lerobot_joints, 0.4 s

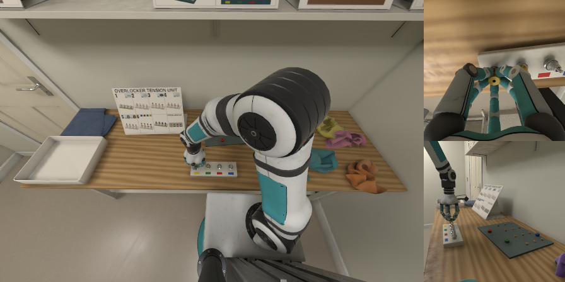R joints -45 18 128 0 34 -166, 345 290 74, 0 0 -100, -86 -52 0, 18, tips 0 -18 146, 16 -5 147, 10 13 147, -10 14 147, -16 -6 146. Torso joints 668. Camera 13 192 782, 57 2 -82, 5 -100 0
{"j1.pos": -45.4, "j2.pos": 17.9, "j3.pos": 128.0, "j4.pos": 0.2, "j5.pos": 34.2, "j6.pos": -165.9, "grip.pos": 11, "thumb_x.pos": 0.0, "thumb_y.pos": -17.7, "thumb_z.pos": 145.9, "index_x.pos": 16.1, "index_y.pos": -5.3, "index_z.pos": 146.9, "middle_x.pos": 10.0, "middle_y.pos": 13.2, "middle_z.pos": 146.6, "ring_x.pos": -9.8, "ring_y.pos": 13.5, "ring_z.pos": 146.6, "little_x.pos": -16.5, "little_y.pos": -5.5, "little_z.pos": 146.5, "t1.pos": 667.5}

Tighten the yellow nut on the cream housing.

{"j1.pos": -45.2, "j2.pos": 17.9, "j3.pos": 127.8, "j4.pos": 0.4, "j5.pos": 34.4, "j6.pos": -122.9, "grip.pos": 2, "thumb_x.pos": 0.0, "thumb_y.pos": -9.7, "thumb_z.pos": 141.6, "index_x.pos": 0.9, "index_y.pos": 0.5, "index_z.pos": 138.9, "middle_x.pos": 1.2, "middle_y.pos": 1.9, "middle_z.pos": 138.5, "ring_x.pos": -1.7, "ring_y.pos": 1.5, "ring_z.pos": 138.5, "little_x.pos": -2.5, "little_y.pos": -1.3, "little_z.pos": 138.3, "t1.pos": 667.6}
